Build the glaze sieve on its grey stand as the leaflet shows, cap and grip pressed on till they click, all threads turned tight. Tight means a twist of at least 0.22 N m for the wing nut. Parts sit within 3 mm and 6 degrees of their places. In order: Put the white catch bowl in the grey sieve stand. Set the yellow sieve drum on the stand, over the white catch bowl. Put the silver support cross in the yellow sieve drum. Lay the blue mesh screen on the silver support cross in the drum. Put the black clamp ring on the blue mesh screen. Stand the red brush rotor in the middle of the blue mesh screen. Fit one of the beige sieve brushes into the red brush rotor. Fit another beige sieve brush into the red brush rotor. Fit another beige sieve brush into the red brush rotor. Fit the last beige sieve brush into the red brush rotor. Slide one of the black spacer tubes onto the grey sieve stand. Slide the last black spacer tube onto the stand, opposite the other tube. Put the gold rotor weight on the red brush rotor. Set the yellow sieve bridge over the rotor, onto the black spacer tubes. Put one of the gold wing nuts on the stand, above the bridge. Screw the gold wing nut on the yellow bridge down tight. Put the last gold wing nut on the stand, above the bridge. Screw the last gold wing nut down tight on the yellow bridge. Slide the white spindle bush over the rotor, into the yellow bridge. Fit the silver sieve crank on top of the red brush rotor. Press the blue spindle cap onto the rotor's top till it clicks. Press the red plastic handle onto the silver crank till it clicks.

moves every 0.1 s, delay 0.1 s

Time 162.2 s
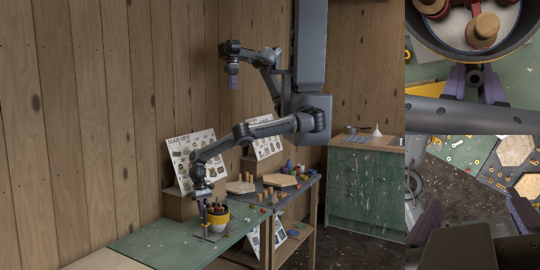C510 R543522704500600500496500600094e590483763 L502672653516595474416499446022e548566643

L501444498e501458488
L500449498500501499500e502459492
L498456495500503499500e504463494
L493474488501509500500e504475493
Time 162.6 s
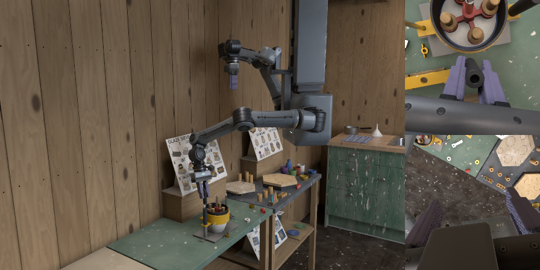C510 R543522704500600500496500600094e590483763 L502649652516595474415500448022e549548639

L488491480502514500500
L486502475502517500500
L484506474501519501500
L484508474501519501500
